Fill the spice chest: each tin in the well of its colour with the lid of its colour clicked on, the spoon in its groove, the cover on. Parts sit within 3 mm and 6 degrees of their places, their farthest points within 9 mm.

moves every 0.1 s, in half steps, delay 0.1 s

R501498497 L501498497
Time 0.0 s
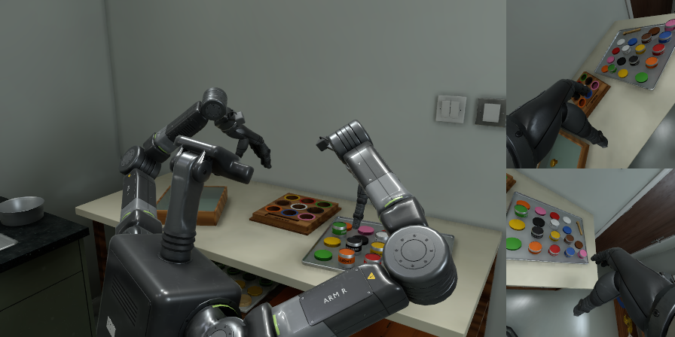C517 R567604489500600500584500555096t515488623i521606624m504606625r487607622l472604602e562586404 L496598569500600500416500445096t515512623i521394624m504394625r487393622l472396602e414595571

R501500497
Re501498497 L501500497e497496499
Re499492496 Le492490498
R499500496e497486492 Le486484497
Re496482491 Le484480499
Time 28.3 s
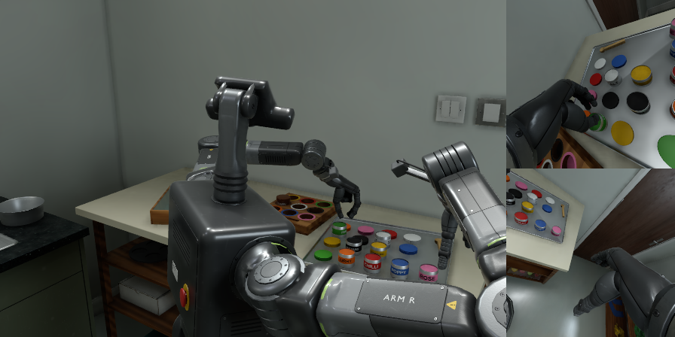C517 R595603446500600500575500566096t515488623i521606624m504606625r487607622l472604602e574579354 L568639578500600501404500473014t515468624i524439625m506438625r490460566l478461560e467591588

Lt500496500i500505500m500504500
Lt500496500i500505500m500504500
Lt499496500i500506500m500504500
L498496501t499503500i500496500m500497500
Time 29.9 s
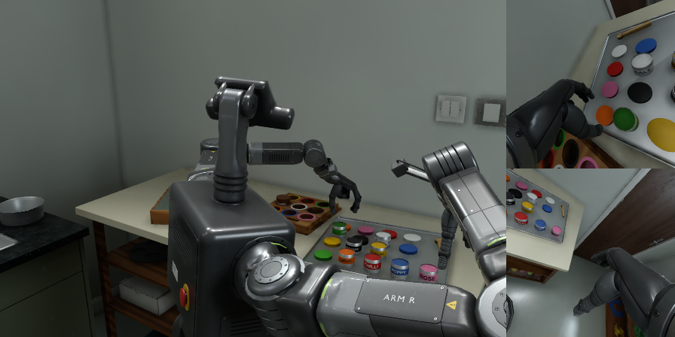C517 R595603446500600500575500566096t515488623i521606624m504606625r487607622l472604602e574579354 L570643598500600500404500472057t515490625i524417626m506417625r490460566l478461560e469593588

hold
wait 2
L498512496
L498530496
L497550497
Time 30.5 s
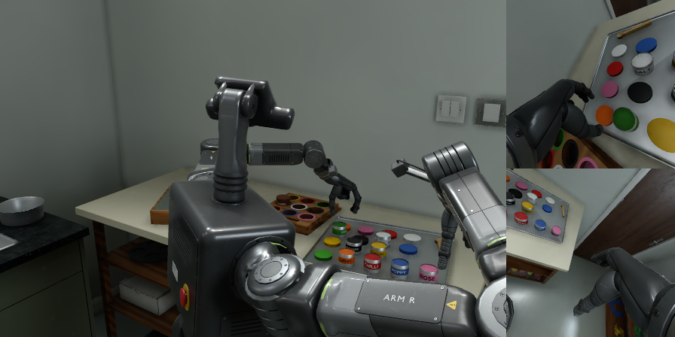C517 R595603446500600500575500566096t515488623i521606624m504606625r487607622l472604602e574579354 L570644598500600500404500472058t515490625i524417626m506417625r490460566l478461560e469594588

L499556498
L498548496e504504500
L499530498t500496500i500502500m500503500
L499512498t500491500i500508500m500508500
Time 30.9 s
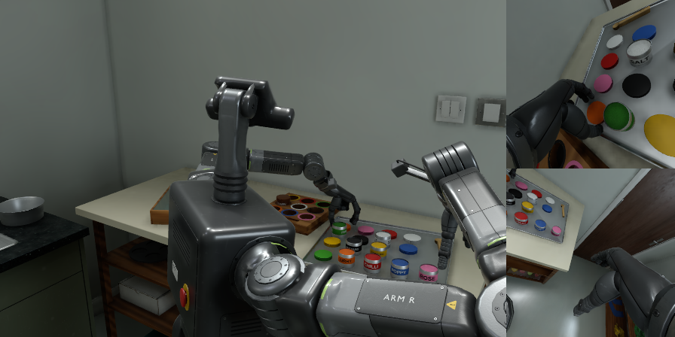C517 R595603446500600500575500566096t515488623i521606624m504606625r487607622l472604602e574579354 L570655598500600500404500472058t515490625i524417626m506417625r490460566l478461560e469596588

Lt500488500i500511500m500512500
L499500498t500499500i499501500m500501500
Lt500495499i499501499m500500499r500500499l501499499
Lt501490498i499502499m500502499r500500497l501500497
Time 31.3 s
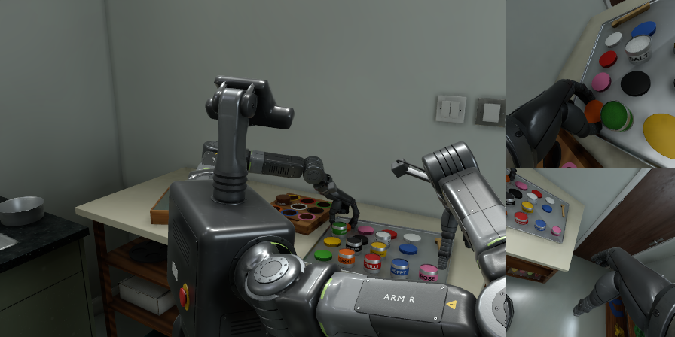C517 R595603446500600500575500566096t515488623i521606624m504606625r487607622l472604602e574578354 L570656598500600500404500472047t515485625i524423626m506423626r490460566l478461560e469596588

Lt501488498i500504499m500504499
Lm500505499r500500497l501500497
Lt501489499i499507500m500507499r500500497l501500497
Lr500500497
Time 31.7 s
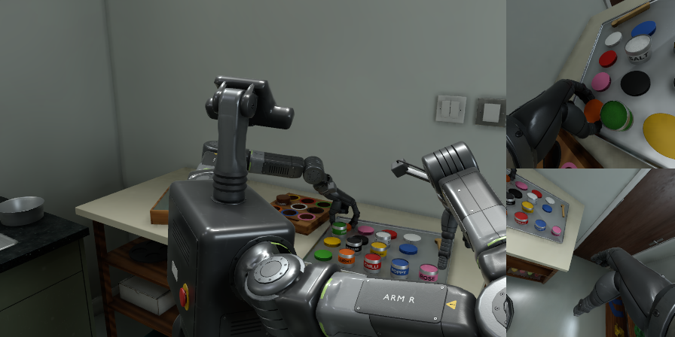C517 R595603446500600500575500566096t515488623i521606624m504606625r487607622l472604602e574578354 L570657598500600500404500472046t515483624i524421625m506421625r490460563l479461557e469596588

L499492498t500489499i499507499r500500497l500500498
L497482499r500500497l500500498
L499458498
L498428496m500505499r500499498l500499498
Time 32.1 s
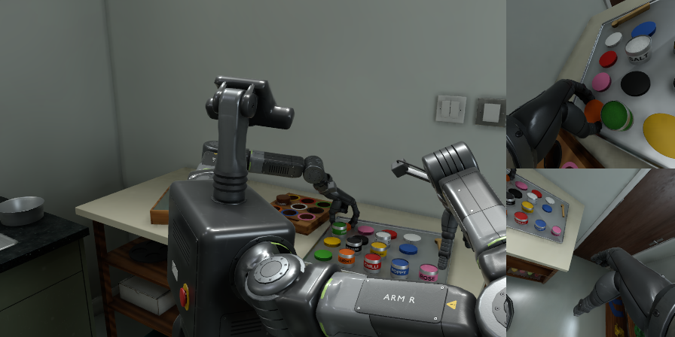C517 R595603446500600500575500566096t515488623i521606624m504606625r487607622l472604602e574579354 L570656598500600500404500472046t515484624i524423625m506423625r490460560l479461554e469595588

L497416477500502500500
L492424445500504500500
L488450416500508500500i500505500r499499499l500499499
L485474398500510500500
